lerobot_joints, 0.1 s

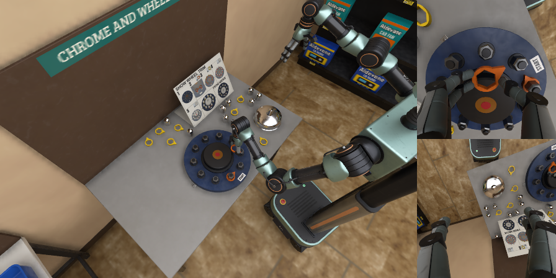R joints 111 -21 4 8 -114 -67, 623 -10 505, 0 0 -100, 0 100 0, 126, tips 0 -75 146, 12 74 147, -12 74 147. L joints 21 31 93 31 -113 -22, 500 411 126, 0 0 -100, -91 41 0, 42, tips 0 29 145, 12 -30 146, -12 -29 146. Torso joints 758. Base. Camera 78 886 1292, 41 -28 -87, -56 -83 0
{"right_j1.pos": 110.9, "right_j2.pos": -20.8, "right_j3.pos": 4.1, "right_j4.pos": 7.9, "right_j5.pos": -113.5, "right_j6.pos": -67.3, "right_grip.pos": 100, "right_thumb_x.pos": 0.0, "right_thumb_y.pos": -74.9, "right_thumb_z.pos": 145.6, "right_index_x.pos": 11.5, "right_index_y.pos": 73.6, "right_index_z.pos": 146.7, "right_middle_x.pos": -11.5, "right_middle_y.pos": 73.6, "right_middle_z.pos": 146.7, "left_j1.pos": 20.7, "left_j2.pos": 30.9, "left_j3.pos": 93.2, "left_j4.pos": 31.2, "left_j5.pos": -113.0, "left_j6.pos": -22.4, "left_grip.pos": 33, "left_thumb_x.pos": 0.0, "left_thumb_y.pos": 29.5, "left_thumb_z.pos": 145.3, "left_index_x.pos": 11.5, "left_index_y.pos": -29.5, "left_index_z.pos": 146.2, "left_middle_x.pos": -11.5, "left_middle_y.pos": -29.2, "left_middle_z.pos": 146.4, "t1.pos": 758.3, "forward.pos": 0.0, "left.pos": 0.0, "turn_left.pos": 0.0}

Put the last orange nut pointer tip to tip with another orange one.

{"right_j1.pos": 110.8, "right_j2.pos": -20.8, "right_j3.pos": 4.1, "right_j4.pos": 7.8, "right_j5.pos": -113.5, "right_j6.pos": -67.3, "right_grip.pos": 100, "right_thumb_x.pos": 0.0, "right_thumb_y.pos": -74.9, "right_thumb_z.pos": 145.6, "right_index_x.pos": 11.5, "right_index_y.pos": 73.6, "right_index_z.pos": 146.8, "right_middle_x.pos": -11.5, "right_middle_y.pos": 73.6, "right_middle_z.pos": 146.8, "left_j1.pos": 16.3, "left_j2.pos": 34.9, "left_j3.pos": 97.8, "left_j4.pos": 36.2, "left_j5.pos": -112.5, "left_j6.pos": -44.1, "left_grip.pos": 21, "left_thumb_x.pos": 0.0, "left_thumb_y.pos": 18.8, "left_thumb_z.pos": 142.6, "left_index_x.pos": 11.5, "left_index_y.pos": -20.5, "left_index_z.pos": 144.3, "left_middle_x.pos": -11.5, "left_middle_y.pos": -20.1, "left_middle_z.pos": 144.4, "t1.pos": 758.3, "forward.pos": 0.2, "left.pos": 0.2, "turn_left.pos": 0.0}
